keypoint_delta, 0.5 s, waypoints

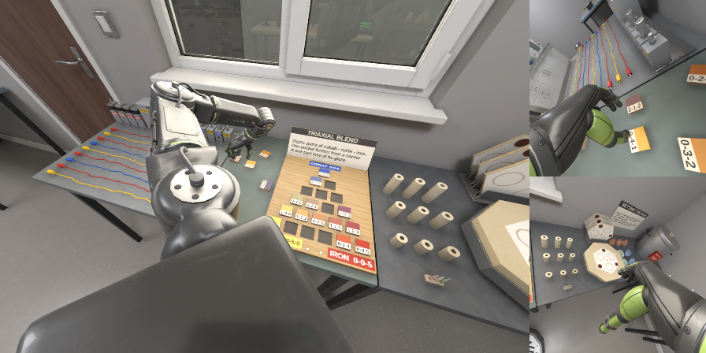R 446 119 -12, 0 100 0, 89 0 46, 96, tips 15 -12 123, 21 106 124, 4 106 125, -13 107 122, -28 104 102. L -105 539 592, -1 100 -1, 99 1 -17, 48, tips 15 -15 124, 24 -78 125, 6 -77 126, -10 -40 66, -21 -39 59. Base. Head 63 49. Camera 597, 0 75 66, 100 0 0

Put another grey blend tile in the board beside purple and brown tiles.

R500500500t500500500 L470521534493500493508500515t500500500i500501500m500500500r500500500l500500500 B500500500 E499500
